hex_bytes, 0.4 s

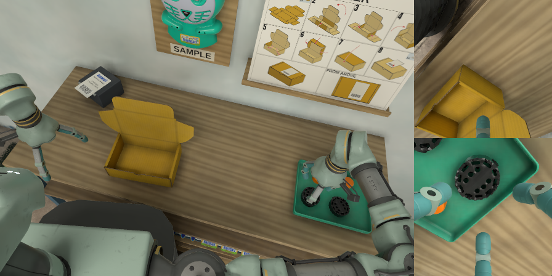R 365 797 346, -1 100 0, -100 -1 3, 67, tips 0 -43 146, 35 20 146, -35 21 146. L -400 708 406, 0 100 0, -87 0 50, 142, tips 0 82 147, 70 -41 147, -71 -41 147. Base. Camera 884, 3 84 54, 100 -4 0

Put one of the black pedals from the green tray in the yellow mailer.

8047E380B8008008007E680080080080080080080080080080080080080080080000D800800800800800800800800800800800800
